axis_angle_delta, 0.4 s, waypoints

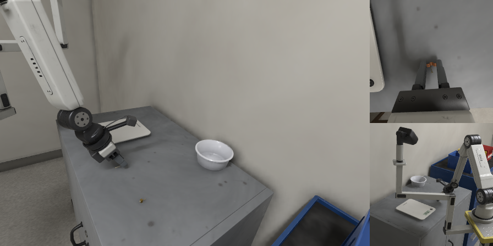R 498 144 26, 38 38 -84, 71 -71 0, 20. Camera 702 -290 389, -6 90 -43, 99 12 11

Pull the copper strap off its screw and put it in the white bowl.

position: 0.5 0.5 0.3; gripper: 1.6
